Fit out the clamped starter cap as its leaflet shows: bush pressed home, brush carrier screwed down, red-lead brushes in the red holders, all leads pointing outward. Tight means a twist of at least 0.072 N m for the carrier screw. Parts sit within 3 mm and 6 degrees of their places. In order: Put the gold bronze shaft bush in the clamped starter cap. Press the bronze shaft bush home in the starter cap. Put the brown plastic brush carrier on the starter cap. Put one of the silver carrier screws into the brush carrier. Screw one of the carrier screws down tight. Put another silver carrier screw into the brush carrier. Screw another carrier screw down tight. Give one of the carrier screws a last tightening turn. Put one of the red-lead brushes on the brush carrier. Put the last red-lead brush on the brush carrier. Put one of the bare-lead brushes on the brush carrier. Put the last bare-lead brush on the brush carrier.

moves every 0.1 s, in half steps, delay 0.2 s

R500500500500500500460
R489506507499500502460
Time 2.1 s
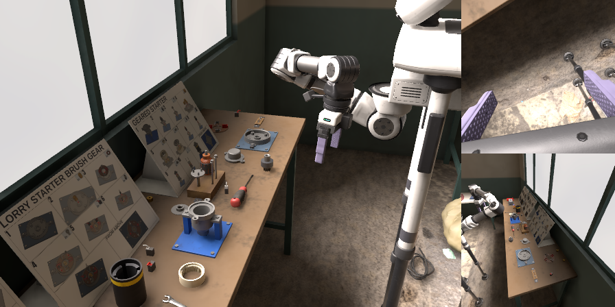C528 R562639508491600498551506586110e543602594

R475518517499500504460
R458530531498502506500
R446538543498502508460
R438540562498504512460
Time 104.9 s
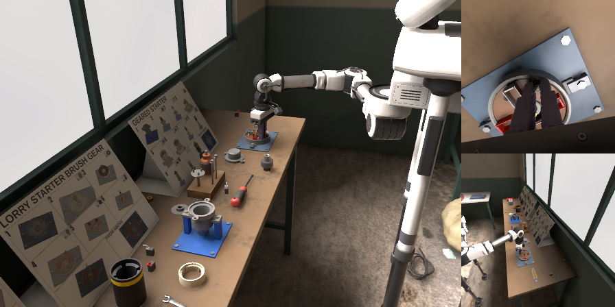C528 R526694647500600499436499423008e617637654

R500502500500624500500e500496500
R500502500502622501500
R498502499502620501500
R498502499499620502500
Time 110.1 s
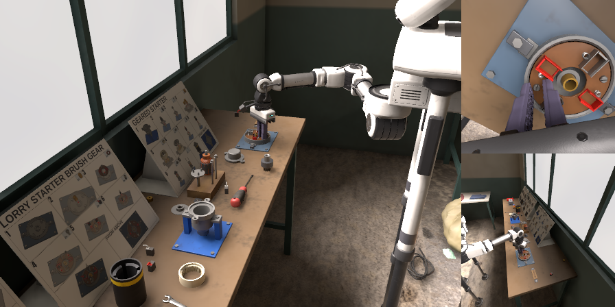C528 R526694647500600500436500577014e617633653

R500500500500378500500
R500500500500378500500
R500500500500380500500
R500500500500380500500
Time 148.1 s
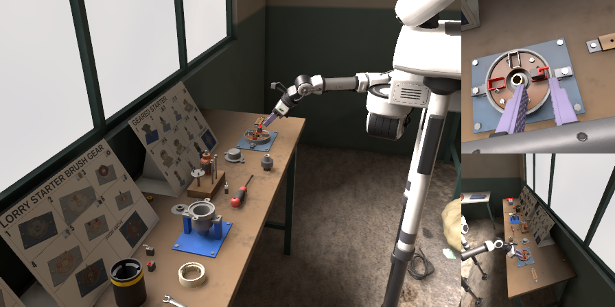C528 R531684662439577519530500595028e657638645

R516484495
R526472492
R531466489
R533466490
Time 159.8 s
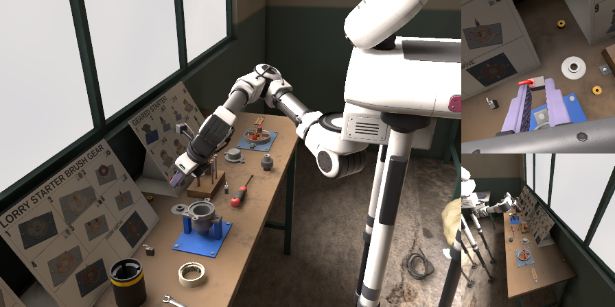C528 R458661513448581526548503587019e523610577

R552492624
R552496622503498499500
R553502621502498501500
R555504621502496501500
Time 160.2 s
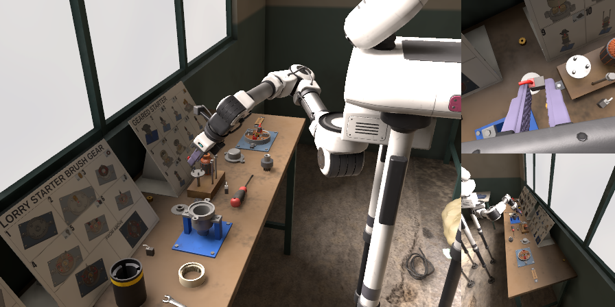C528 R468658539448581527548502588019e552615591

R555506621
R556508619502498501500
R556512619502496501500
R557514620502494501500
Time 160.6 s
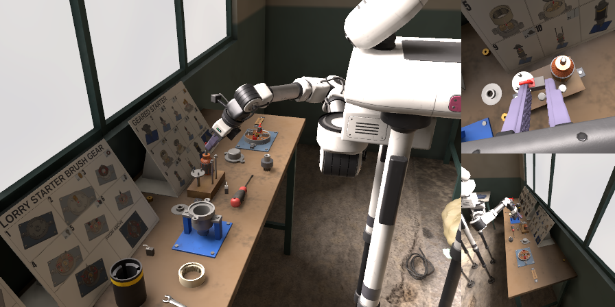C528 R479659564447581526546501589019e583626595

R558516618502494501500
R558520618503496503500
R557522615503496503500
R559524616504494501500
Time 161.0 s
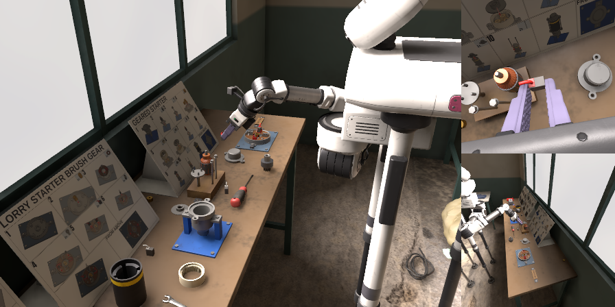C528 R491662589445580525542501591019e607638589

R559528616504494501500
R557532614502494501500
R556534611502492501500
R554536604501492503500
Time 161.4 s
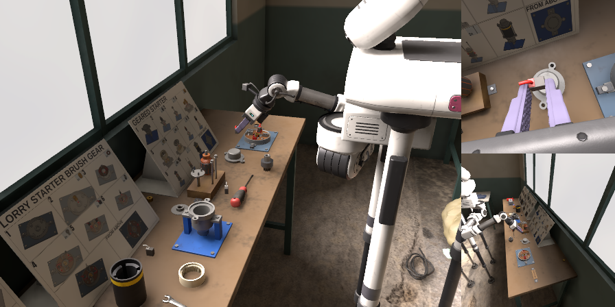C528 R503668613443578524539500592019e620648582

R550538597503494503500
R542540583504494501500
R536540569502494501500
R530542556500496500500
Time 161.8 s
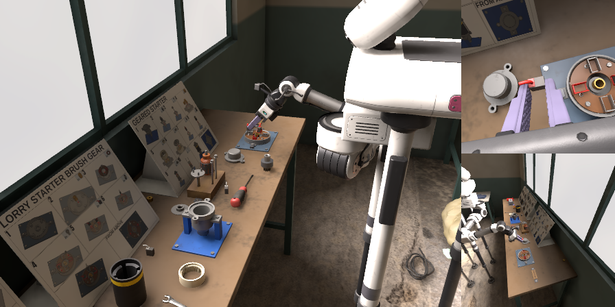C528 R514675635440577522533499594019e624656578

R524540544499498502500
R513530530500498500500
R506514513
R501504503500500500500
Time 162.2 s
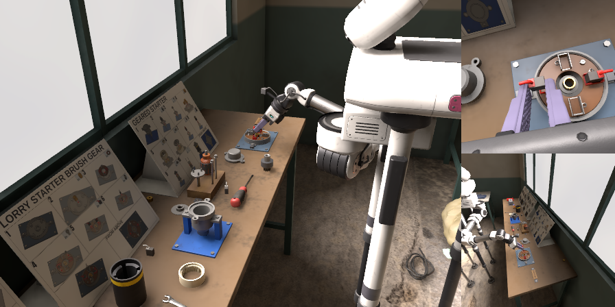C528 R520684646439576520530500595019e623661578

hold
hold
R499506504
R498514508498500499500
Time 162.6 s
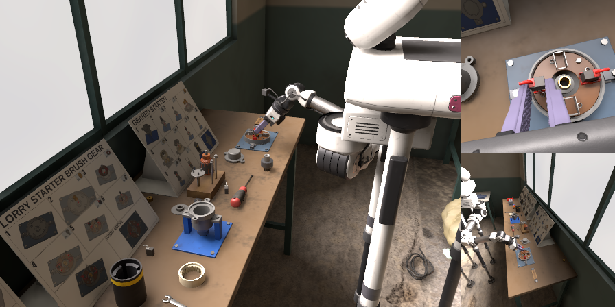C528 R520685646439576519530500595019e623662578

R498518506
R499516502
R501514498
R499512497
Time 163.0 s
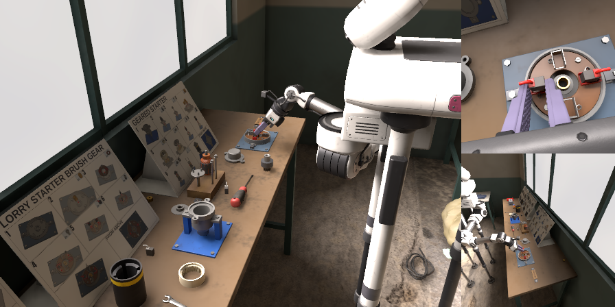C528 R520688648439577519530501595019e622663578

R499512497
R501512498
hold
R500502500
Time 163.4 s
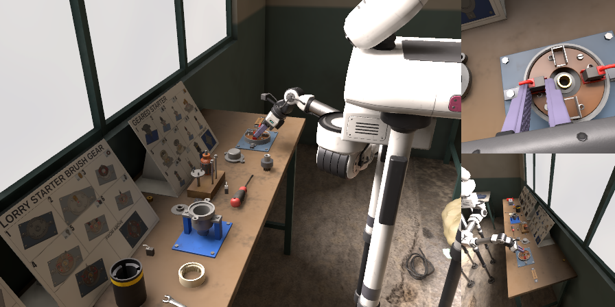C528 R520690647439577519530501595019e622664577

hold
hold
R500500500499500502510
R500500500499500502509
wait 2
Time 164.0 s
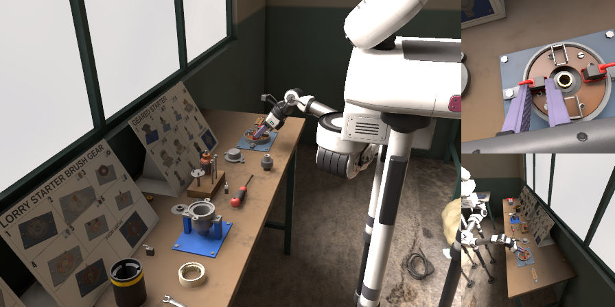C528 R520691647438576519530501595019e622665577

hold
hold
R504494499
R512484496
R521474492
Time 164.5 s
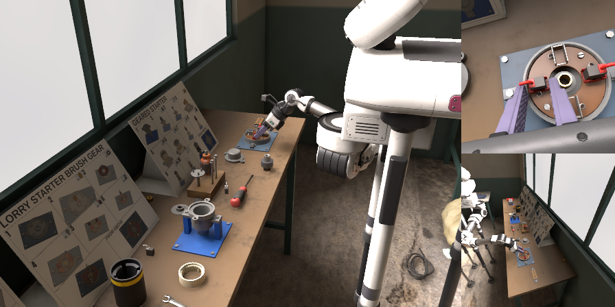C528 R520691647438576519530501595028e622665577

R528466490
R523470493
R513482498
R503496499
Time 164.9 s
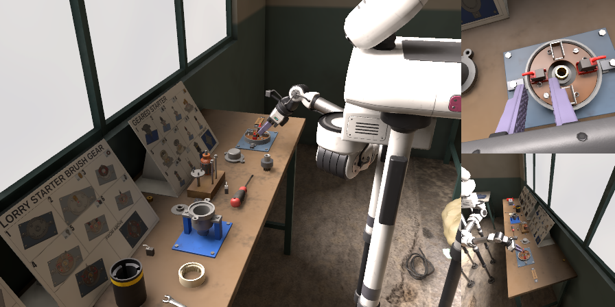C528 R524685646438576519530501595028e625663575

hold
hold
hold
R495498482496506494504e500498500
R492496460490512491500e500498500
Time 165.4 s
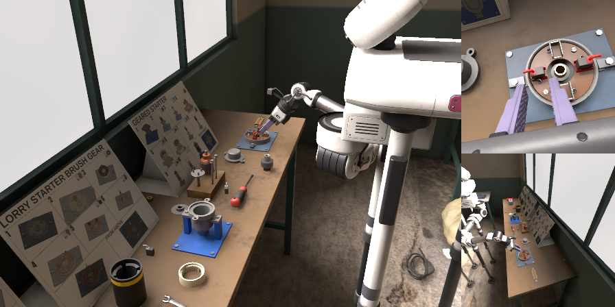C528 R525684645438576519530501595028e626662575

R487490437487518487500e504486501
R483488423486522485500
R476482408485530482500
R469478397483536482500
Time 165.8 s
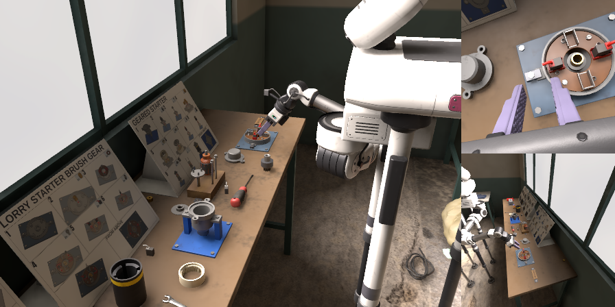C528 R523683636446582519540505592032e626661575

R462476391484540484500
R458476390488544486500
R454476390491546489500
R451480391495546490500
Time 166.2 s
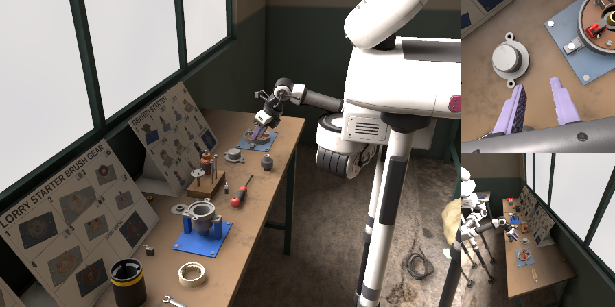C528 R517678614462590522563508577032e625650578

R450488391498546493500
R450496391503544497500e396450546
R451504393507542498500e383454544
R451508398509538499500e366450536
